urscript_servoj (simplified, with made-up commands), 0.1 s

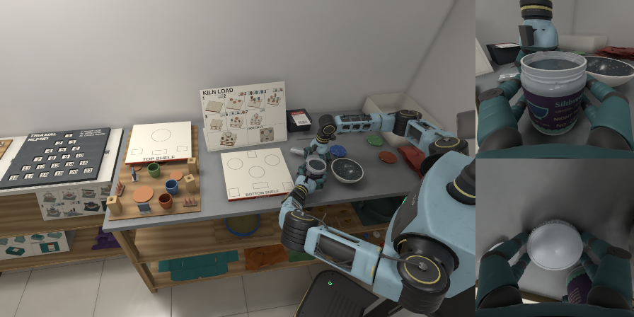R joints 57 60 -70 97 73 -83 -127, 473 -312 14, 0 0 -100, -95 32 0, 75, tips 19 -45 131, 19 46 131, -19 47 131, -19 -46 131. L joints 75 3 -126 68 -121 -38 -69, 436 -208 52, 2 -100 -9, -100 -2 0, 77, tips 19 45 131, 19 -48 131, -19 -48 131, -19 45 132. Torso joints 719. Base. Camera 263 621 918, 41 -57 -72, -80 -60 2
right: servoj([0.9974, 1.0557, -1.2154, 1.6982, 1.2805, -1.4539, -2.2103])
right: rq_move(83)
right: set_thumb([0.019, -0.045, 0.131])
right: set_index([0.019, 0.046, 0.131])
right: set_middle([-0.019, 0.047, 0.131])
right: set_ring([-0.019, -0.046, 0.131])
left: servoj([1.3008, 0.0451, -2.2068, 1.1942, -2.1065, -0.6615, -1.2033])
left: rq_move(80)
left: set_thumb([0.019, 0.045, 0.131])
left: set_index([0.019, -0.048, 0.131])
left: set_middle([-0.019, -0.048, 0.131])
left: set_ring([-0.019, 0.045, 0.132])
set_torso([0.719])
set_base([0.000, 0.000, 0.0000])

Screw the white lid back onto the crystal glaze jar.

right: rq_move(121)
right: set_thumb([0.019, -0.042, 0.131])
right: set_index([0.019, 0.042, 0.131])
right: set_middle([-0.019, 0.042, 0.131])
right: set_ring([-0.019, -0.043, 0.131])
left: servoj([1.3004, 0.0447, -2.2072, 1.1928, -2.1065, -0.6627, -1.2017])
left: rq_move(114)
left: set_thumb([0.019, 0.017, 0.127])
left: set_index([0.019, -0.006, 0.123])
left: set_middle([-0.019, -0.006, 0.124])
left: set_ring([-0.019, 0.005, 0.124])
set_base([0.000, 0.000, 0.0004])
